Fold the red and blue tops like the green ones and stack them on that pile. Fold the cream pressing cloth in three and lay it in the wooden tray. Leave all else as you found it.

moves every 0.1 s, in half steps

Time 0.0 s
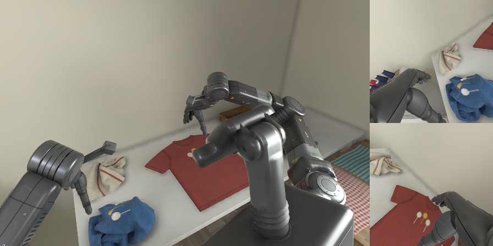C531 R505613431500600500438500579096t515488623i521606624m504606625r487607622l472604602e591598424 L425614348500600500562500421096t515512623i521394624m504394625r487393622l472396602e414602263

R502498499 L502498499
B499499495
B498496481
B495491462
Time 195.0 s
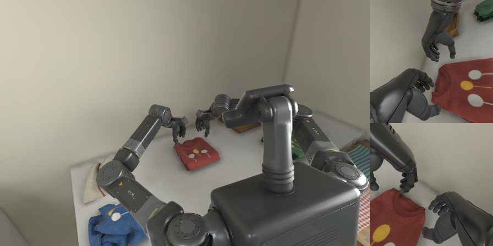C531 R515649474493600501451496587044t515518624i521576625m504577625r487577622l473579609e608611435 L486649461504600502459504409043t515482624i521424625m504423625r488423622l473421609e439625372

R490530507502508504500 L504532516504516498500
R491532505 L502532512502508499500
R493532504 L505534509
R494534501 L504532507
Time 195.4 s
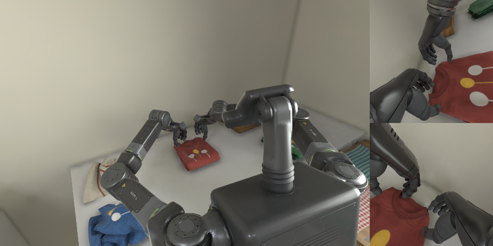C531 R513656476492600502454495589044t515518624i521576625m504577625r487577622l473579609e606615435 L487657464505600503452505412043t515482624i521424625m504423625r488423622l473421609e441629373

R496532500 L503530505
R497528499 L501528502
R500526500 L500526500
R500524500 L500524500
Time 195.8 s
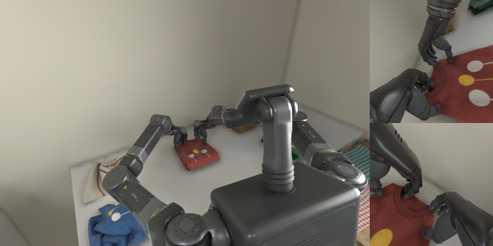C531 R512662476492600502454495589044t515518624i521576625m504577625r487577622l473579609e605618435 L487663465505600503452505412043t515482624i521424625m504423625r488423622l473421609e442632373

R500514500 L502516499e502504499
hold
R501498497
hold
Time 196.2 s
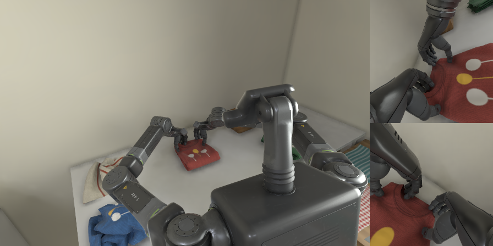C531 R512664476492600502454495589044t515517624i521576625m504577625r487577622l473579609e605619435 L487664465505600503452505412043t515483624i521424625m504423625r488423622l473421609e442632373

hold
hold
R502498499 Lt501500500
R502500499
hold
hold
Lt500501500
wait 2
R500500500
R500502500 L501502497
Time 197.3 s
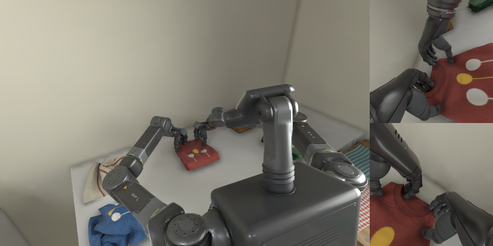C531 R512664476492600501454495589044t515517624i521576625m504577625r487577622l473579609e605619435 L487664465505600503452505412044t515483624i521424625m504423625r488423622l473421609e442632373

R499504498
R501504497 L499504498
R501506497
L502504499
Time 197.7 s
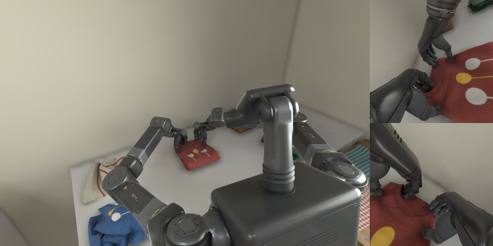C531 R512665476492600501454495589044t515517624i521576625m504577625r487577622l473579609e605619435 L487665465505600503452505412044t515483624i521424625m504424625r488423622l473421609e442632373

hold
Lt501500500
Lt501500500
R500504500
hold
Li499499500
Rt500506500i500495500m500496500r500494500l500494500 Lt500495500i500505500m500505500r500505500l500504500
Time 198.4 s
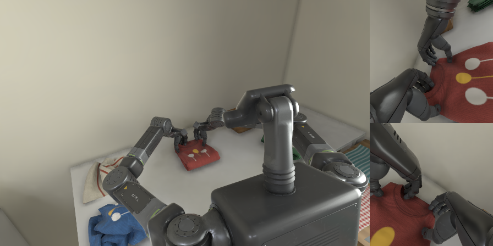C531 R512665476492600501454495589045t515517624i521576625m504577625r487577622l473579609e605619435 L487665465505600503452505412044t515483624i521424625m504424625r488423622l473421609e442632373

R501506497 L500504500
Rm500496500r500494500l500494500 Li500505500r500505500l500504500
Rt500505500i500495500m500496500r500494500l500494500 Lt500496500i500505500m500505500r500506500l500504500
Rm500496500r500494500 Lt500496500i500505500l500504500
